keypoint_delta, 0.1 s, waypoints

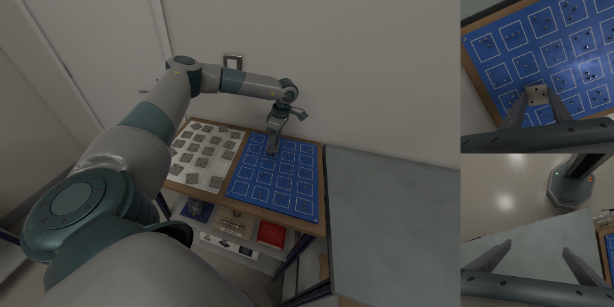R 569 323 15, 0 100 0, -72 0 69, 128. L 189 526 577, 0 100 0, -54 0 -84, 49. Base. Head 44 44. Camera 574, 0 70 71, 100 0 0

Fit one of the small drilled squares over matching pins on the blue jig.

R499500500 L500500501517500501482500497 B500500500 E499500
